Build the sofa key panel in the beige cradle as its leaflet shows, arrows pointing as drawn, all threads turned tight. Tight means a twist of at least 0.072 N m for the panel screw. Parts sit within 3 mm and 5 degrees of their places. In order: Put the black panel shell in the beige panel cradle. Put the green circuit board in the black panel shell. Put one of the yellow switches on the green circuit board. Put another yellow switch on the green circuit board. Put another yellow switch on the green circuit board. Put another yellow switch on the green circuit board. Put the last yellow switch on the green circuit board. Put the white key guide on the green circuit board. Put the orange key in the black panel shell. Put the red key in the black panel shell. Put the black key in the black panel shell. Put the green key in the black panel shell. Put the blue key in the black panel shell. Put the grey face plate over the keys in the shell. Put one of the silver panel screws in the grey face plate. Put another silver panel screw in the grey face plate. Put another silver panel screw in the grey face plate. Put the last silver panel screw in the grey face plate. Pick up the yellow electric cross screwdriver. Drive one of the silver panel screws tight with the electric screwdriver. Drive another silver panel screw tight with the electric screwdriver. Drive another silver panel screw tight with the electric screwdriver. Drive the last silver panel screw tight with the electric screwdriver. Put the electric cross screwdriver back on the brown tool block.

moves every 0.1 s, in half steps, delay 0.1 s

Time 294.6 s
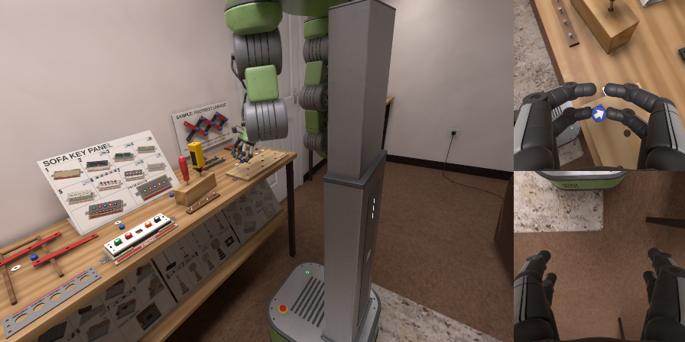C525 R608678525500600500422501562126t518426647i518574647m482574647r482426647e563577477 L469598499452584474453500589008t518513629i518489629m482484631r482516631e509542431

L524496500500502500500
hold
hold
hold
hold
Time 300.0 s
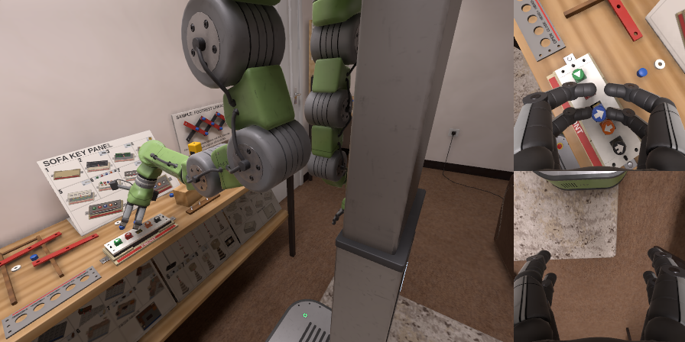C525 R592677464501600500423500563126t518426647i518574647m482574647r482426647e548577416 L384608404449584482466500594008t518513629i518489629m482484631r482516631e473551364

hold
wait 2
L500504500
hold
hold
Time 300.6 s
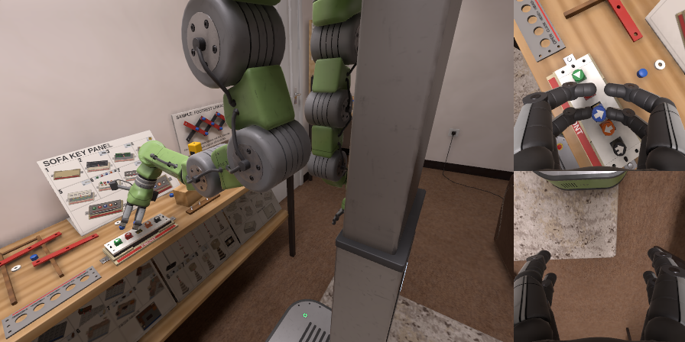C525 R592677464501600500423500563126t518426647i518574647m482574647r482426647e548577416 L384608404448584481466500594008t518513629i518489629m482484631r482516631e472551364

hold
L500514496
L499526493500498500500
L498526495
L498516499
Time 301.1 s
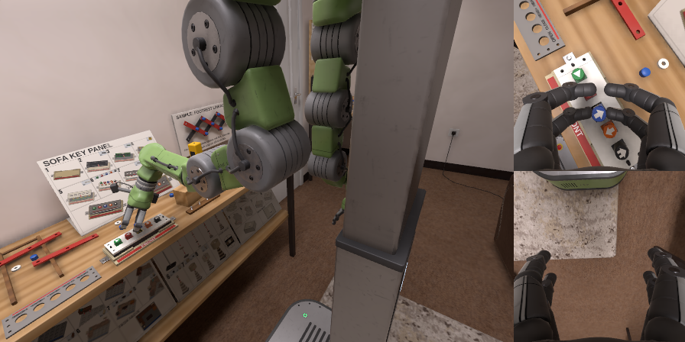C525 R592677464500600500423500563126t518426647i518574647m482574647r482426647e548577416 L384612403449584481465500594008t518513629i518489629m482484631r482516631e472552364

L500510500
L501510498
L501510498
L501510498
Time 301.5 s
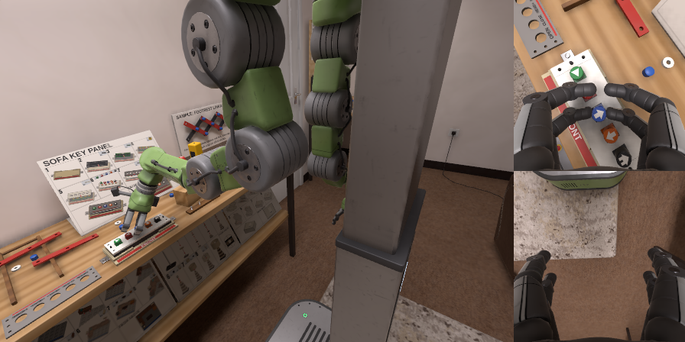C525 R592677464501600500423500563126t518426647i518574647m482574647r482426647e548577416 L383614403449584481465500594008t518513629i518489629m482484631r482516631e472552364

hold
Lm500504498
L500502500t500502500i500498500m500502498r500498498
Lt500505501i500494501m500499499r500501499
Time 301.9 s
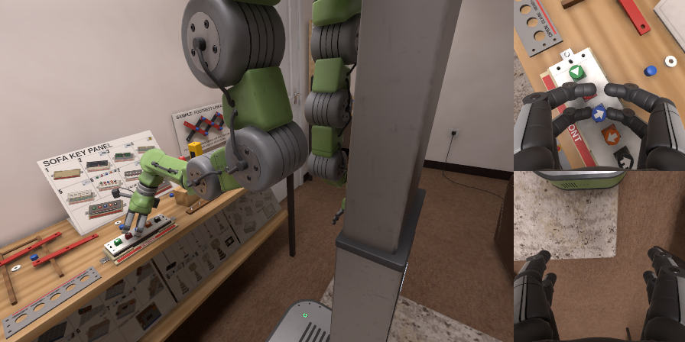C525 R592677464501600500423500563126t518426647i518574647m482574647r482426647e548577416 L383615403449584481465500594008t518513629i518489629m482484631r482516631e472553364

Lt500507501i500491502m500496500r500504500
Lt500506501m500496500r500504500
Lr500504500
Lr500502500
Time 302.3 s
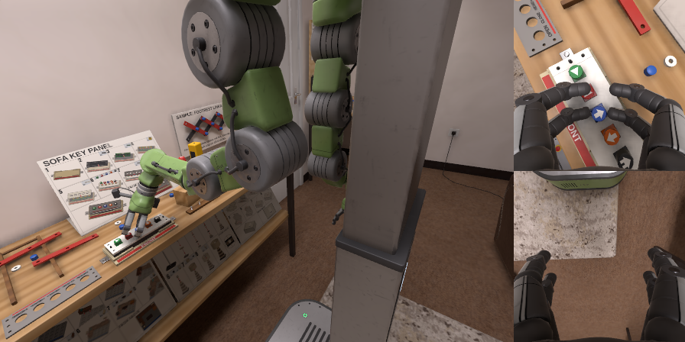C525 R592677464501600500423500563126t518426647i518574647m482574647r482426647e548577416 L383615403449584481465500594024t518520631i518480631m482480631r482521630e472553364

hold
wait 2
L501480498
L501460498
L501470498
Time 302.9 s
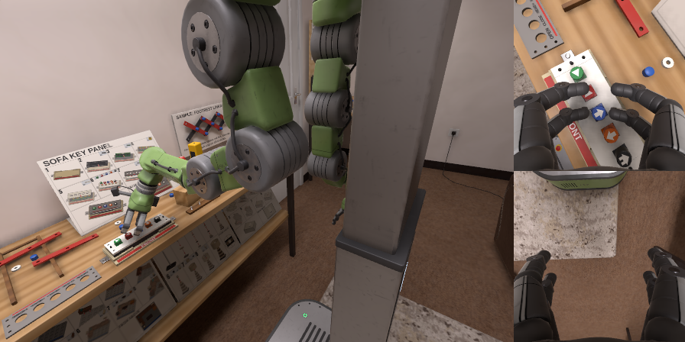C525 R592677464501600500423500563126t518426647i518574647m482574647r482426647e548577416 L383610403448584481465500594025t518521631i518480631m482479631r482521630e472551364

L501492498
hold
hold
Lt500502502i500498502m500498502r500502502
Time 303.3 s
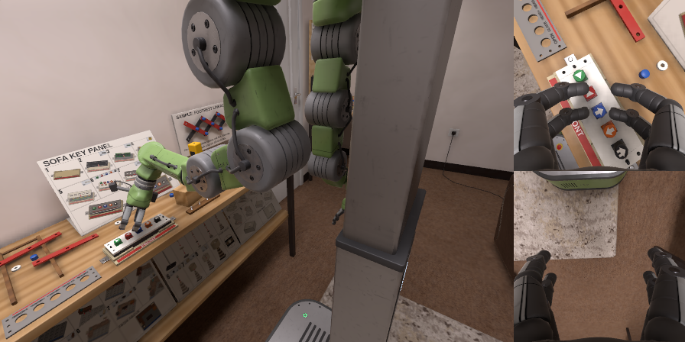C525 R592677464501600500423500563126t518426647i518574647m482574647r482426647e548577416 L383609403449584481465500594025t518521631i518480631m482479631r482521630e472551364

Lt500512510i500487511m500487511r500513511
Lt500530516i500467517m500468517r500532517
Lt500542514i500458514m500458514r500541514
Lt500537507i500463506m500463507r500537507
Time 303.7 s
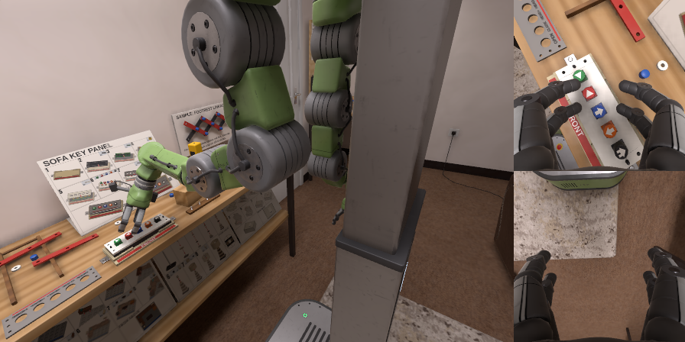C525 R592677464500600500423500563126t518426647i518574647m482574647r482426647e548577416 L384609403449584481465500594079t519548647i518452647m482452647r482548647e472551364

Li500476500m500477501
Lt500513498i500486498m500487498r500514498
hold
Lt500504499r500504499
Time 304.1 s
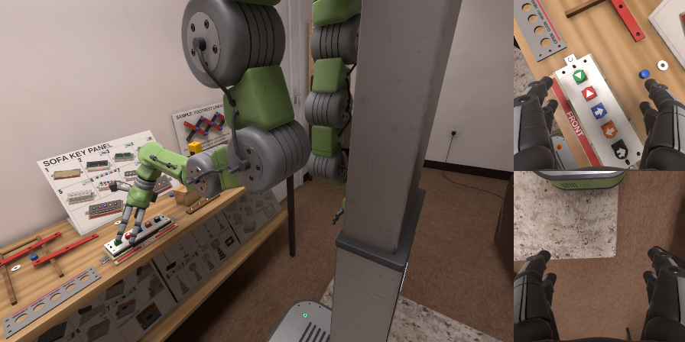C525 R592677464501600500423500563126t518426647i518574647m482574647r482426647e548577416 L383609403449584481465500594126t519573647i518427647m482428647r482572647e472551364

hold
Lm500499500
L493498488502496496500t500491500i500506500m500506500r500494500
L482496467505490489500t500487500i500511500m500512500r500488500
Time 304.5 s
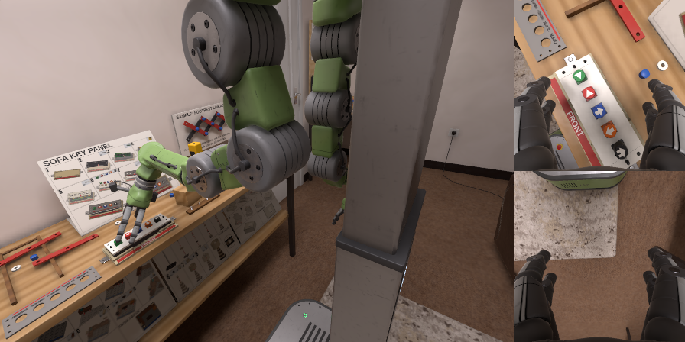C525 R592678464500600500423500563126t518426647i518574647m482574647r482426647e548577416 L383609402450584481464500593126t519572647i518427647m482427647r482573647e472551364

L468492445508482482500t500488500i500512500m500512500r500488500
L455492426511476476500t500492500i500511500m500511500r500489500
L447492411515472474500t500494500i500511500m500512500r500489500
L445492401515470472500t500495500i500511500m500512500r500489500
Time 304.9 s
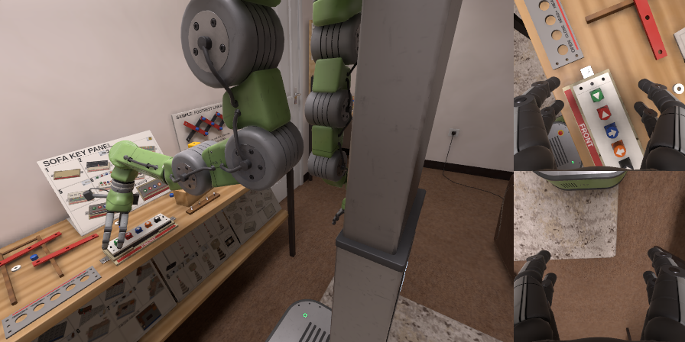C525 R592678464500600500423500563126t518426647i518574647m482574647r482426647e548577416 L376607391464591481452500588103t519559647i518440647m482441647r482560647e466548363

L444494399517470473500t500495500i500511500m500512500r500489500
L445500401519470474500t500494500i500504500m500505500r500496500
L450506408519472478500t500493500i500505500m500504500r500496500
L457508418517474482500t500492500r500497500
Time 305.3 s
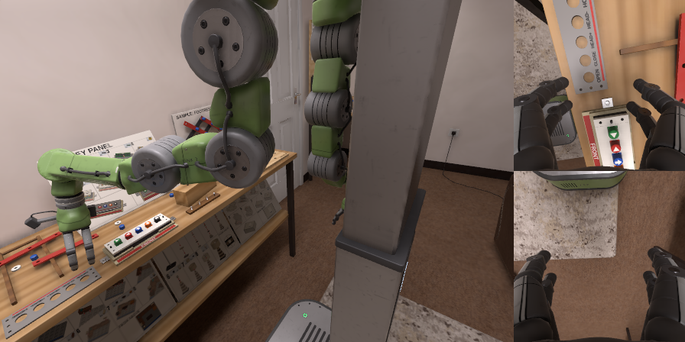C525 R592677464500600500423500563126t518426647i518574647m482574647r482426647e548577416 L364607368489599490432500573084t519551647i518451647m482452647r482549647e445541357

L464510430516478485500t500501500i500507500m500507500r500493500
L467508443514482489500t500502500i500501500m500501500r500499500
Re494498495 L475508455511488492500t500501500e457484473
L481506465t500495500i500505500m500504500r500495500
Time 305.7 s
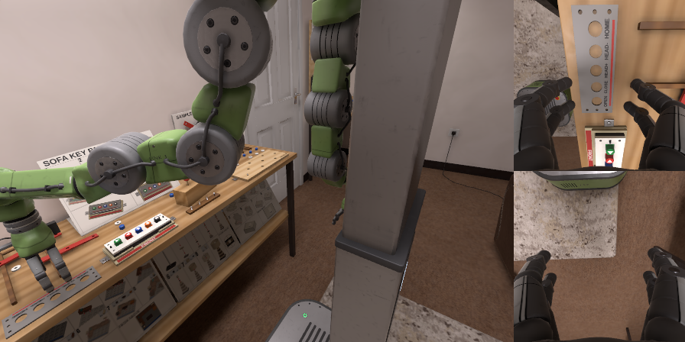C525 R592677464501600500423500563126t518426647i518574647m482574647r482426647e548577416 L357609355500600499423500563080t519550647i518454647m482455647r482546647e433537350

L489504477t500497500i500499500m500499500r500500499
Lt500497500i500504500m500503500r500496500
L501502498500498500500i500497500m500497500r500503500
Lr500502500
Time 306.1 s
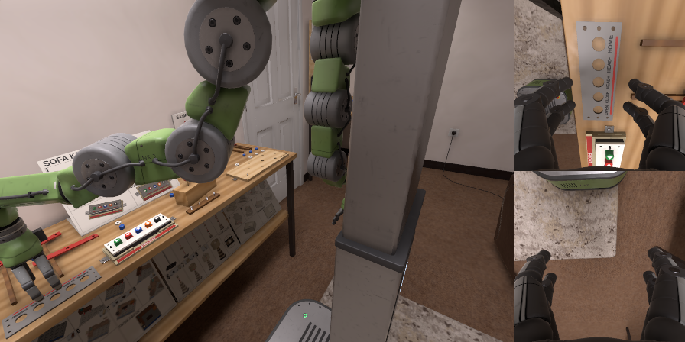C525 R592677464501600500423500563126t518426647i518574647m482574647r482426647e548577416 L355609352501600500422500562074t519546647i518456647m482457647r482544647e431536348

hold
L502512501
L504532502
L504544500499500502500
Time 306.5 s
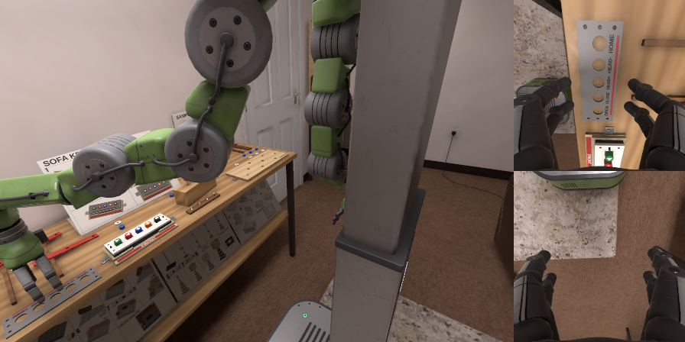C525 R592677464501600500423500563126t518426647i518574647m482574647r482426647e548577416 L355611352501600500422501562076t519546647i518454647m482455647r482546647e431537348

L503546499
L503540499
L503530499
L500520500
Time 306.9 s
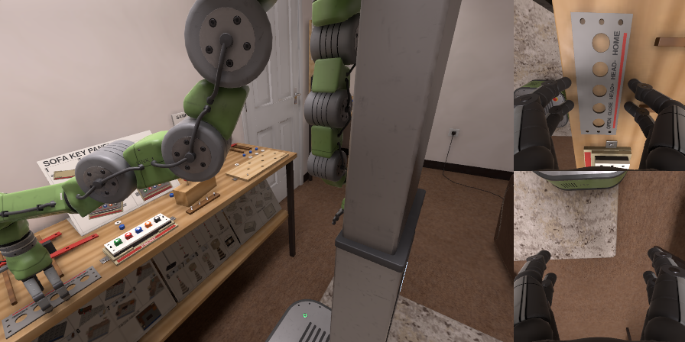C525 R592677464501600500423500563126t518426647i518574647m482574647r482426647e548577416 L356621352500600500422500562076t519546647i518454647m482454647r482546647e430540349

hold
hold
Li500501500
Lt500495500i500505500m500505500r500494500
Lt500489500i500511500m500511500r500489500
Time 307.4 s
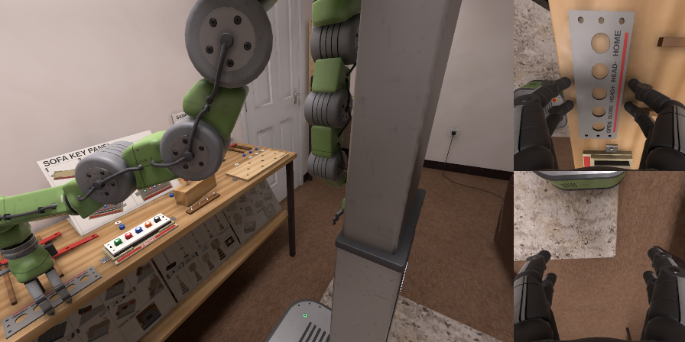C525 R592677464501600500423500563126t518426647i518574647m482574647r482426647e548577416 L356621352500600500422500562076t519546647i518454647m482454647r482546646e430540349

Lt500488500i500512500m500512500r500488500
Lt500488500i500512500m500512500r500488500
Lt500497499i500505499m500505499r500496499
Lt500496499i500508499m500508499r500493499
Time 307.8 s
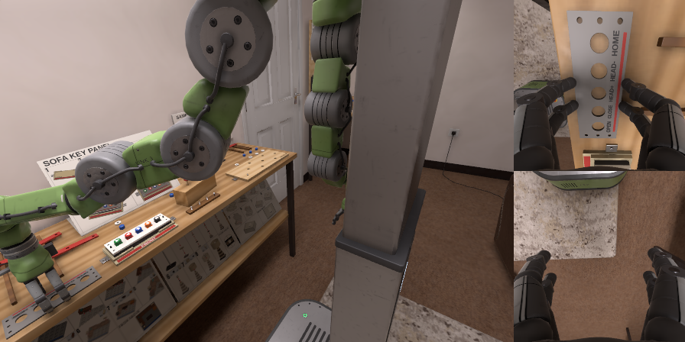C525 R592677464501600500423500563126t518426647i518574647m482574647r482426647e548577416 L356621352500600500422500562058t519536647i518462647m482462647r482536647e430540349

Lt500493498i500512498m500512498r500488498
Lt500491498i500513498m500513498r500487498
Lt500492499i500514498m500514498r500486498
L501506498t500492498i500515497m500515497r500484497
L503504499t500491498i500516497m500517497r500483497
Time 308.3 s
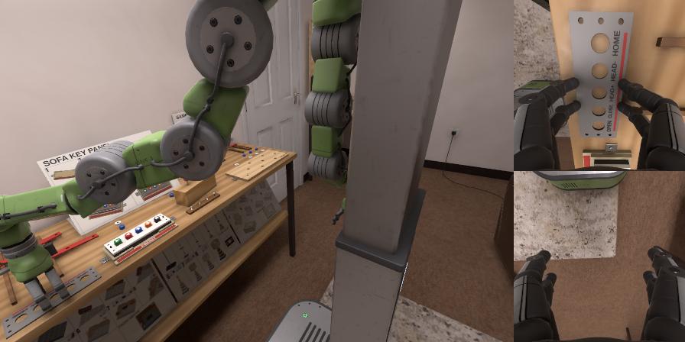C525 R592677464501600500423500563126t518426647i518574647m482574647r482426647e548577416 L356621352500600500422500562051t519532646i518465646m482465646r482535646e430540349

Lt500489498i500517497m500518497r500481497
Li500519496m500519496r500480496
Lt500487497i500520495m500521495r500478495
L500504500i500522495m500522495r500477495
Lt500485496i500523494m500523494r500475494
Li500524494m500525494r500474494
L501502498t500483496i500526493m500526493r500473493
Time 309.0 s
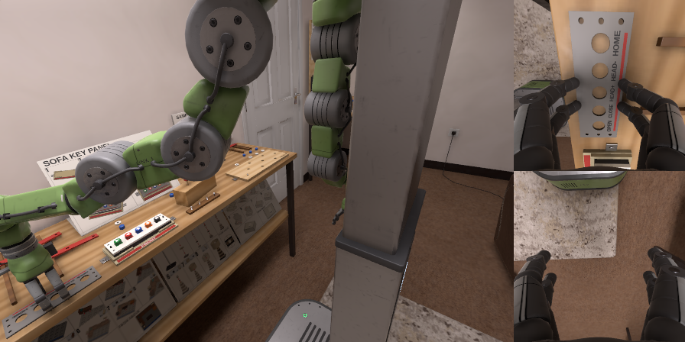C525 R592677464501600500423500563126t518426647i518574647m482574647r482426647e548577416 L356621352500600500422500562051t519532646i518465646m482466647r482535647e430540349

L501498498t500483495i500527492m500527492r500471492
L500490500t500482495i500528492m500528492r500470492
L500478500
L503466504500498500500
L506454505500494500500
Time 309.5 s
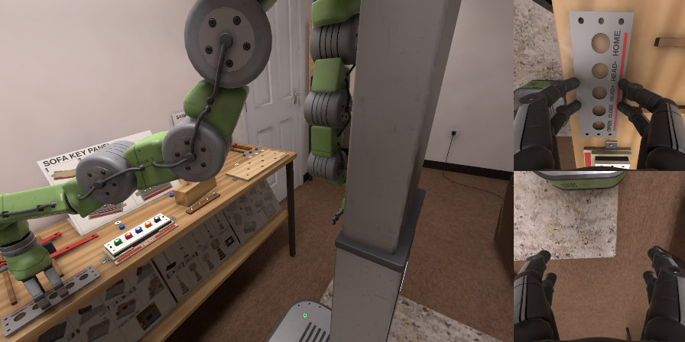C525 R592677464501600500423500563126t518426647i518574647m482574647r482426647e548577416 L356618352500600500422500562051t519532646i518465646m482466647r482535647e431539349

L511454510500482500500
L517464517500460500500
L524474524500442500500
L529480531500432500500
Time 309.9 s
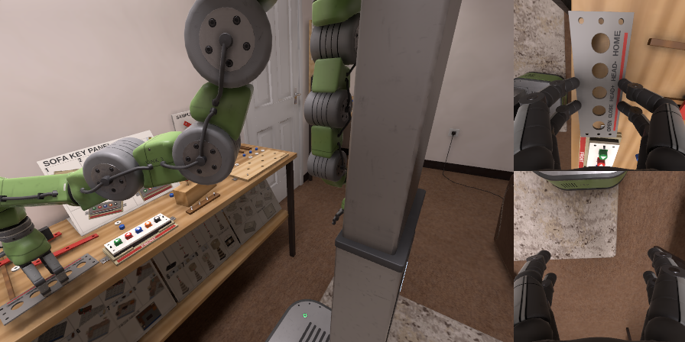C525 R592677464501600500423500563126t518426647i518574647m482574647r482426647e548577416 L358609355500600500410500544051t519532646i518465646m482466647r482535647e436540350

L535488538501426498500
L537492539501426498500
L537494539500426500500
L538496537500426500500
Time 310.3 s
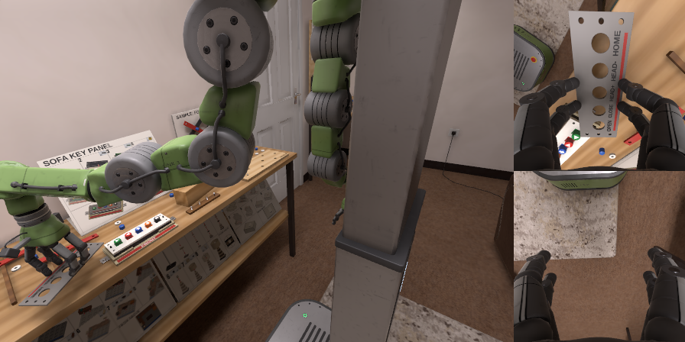C525 R592677464501600500423500563126t518426647i518574647m482574647r482426647e548577416 L366606363500600500400500492051t518532646i518465646m482466647r482535647e443544353

L538498537501426498500e528508511
L538498537501426498500e525506512
L537500539501426498500e525506512
L537500539500426500500
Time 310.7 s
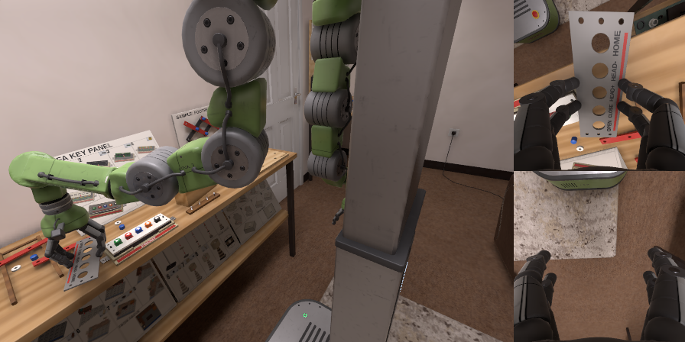C525 R592677464501600500423500563126t518426647i518574647m482574647r482426647e548577416 L374605371500600500419500441051t518532646i518465646m482466647r482535647e450548355

L536500537500426500500
L538502537501426498500
L537504539503426499500
L537506539500426500500
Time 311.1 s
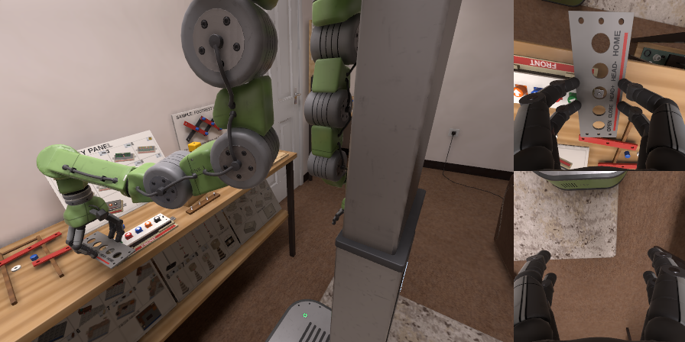C525 R592677464501600500423500563126t518426647i518574647m482574647r482426647e548577416 L381605379500600500462500407051t518532646i518465646m482466647r482535647e455552357

L538506537500426500500
L538506537501426498500
L538506537501426498500
L537508539502426501500
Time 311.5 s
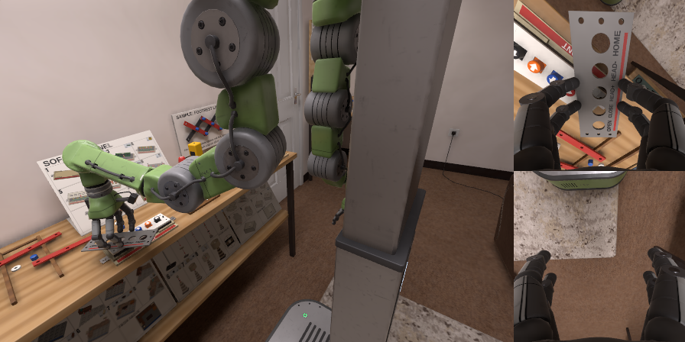C525 R592677464501600500423500563126t518426647i518574647m482574647r482426647e548577416 L389605388500600500516500401051t518532646i518465646m482466647r482535647e460556359

L536508537502428501500
L533508533501432498500
L530508530501440498500
L524506524500450500500
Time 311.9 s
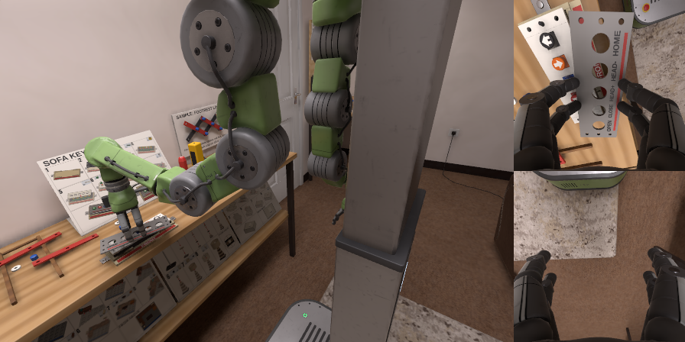C525 R592677464501600500423500563126t518426647i518574647m482574647r482426647e548577416 L396607395500600500563500422051t518532646i518465646m482466647r482535647e464560361

L521506521500466500500
L519506520500482500500
L515506516
L509504509
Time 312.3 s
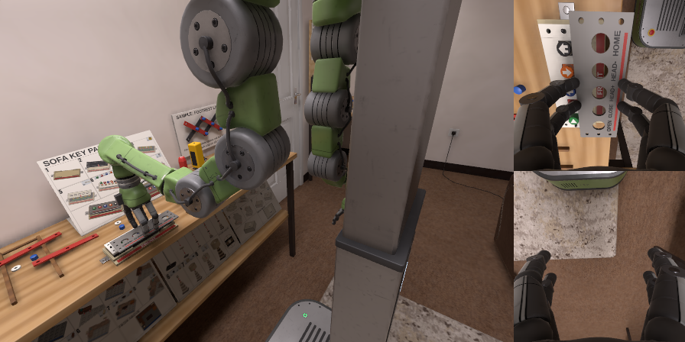C525 R592677464501600500423500563126t518426647i518574647m482574647r482426647e548577416 L400607400500600499578500437051t518532646i518465646m482466647r482535647e466561361

L505504504503500499500
hold
L501502498
hold
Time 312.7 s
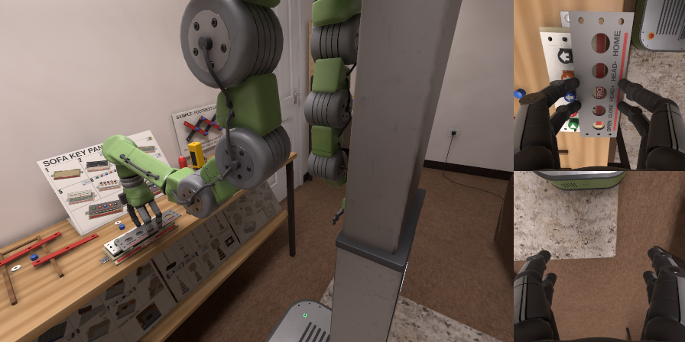C525 R592677464501600500423500563126t518426647i518574647m482574647r482426647e548577416 L401608401500600500578500438051t518532646i518465646m482466647r482535647e466561361

hold
L480504506
L460504514
L450504517499500502500
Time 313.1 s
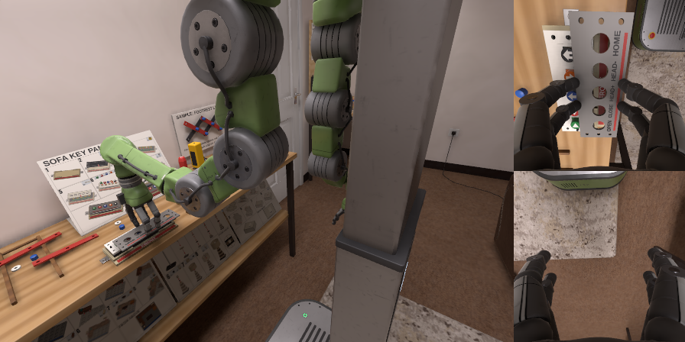C525 R592677464500600500423500563126t518426647i518574647m482574647r482426647e548577416 L397608402500600500578500438051t518532646i518465646m482466647r482535647e462560363

L453506516
L464506512
L474506508
L487504505
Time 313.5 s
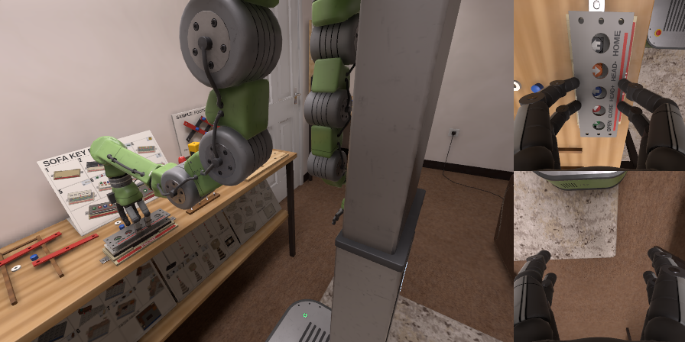C525 R592677464501600500423500563126t518426647i518574647m482574647r482426647e548577416 L389609405500600500578500438051t518532646i518465646m482466647r482535647e455558367

hold
hold
L501502498
L501502498500502500500
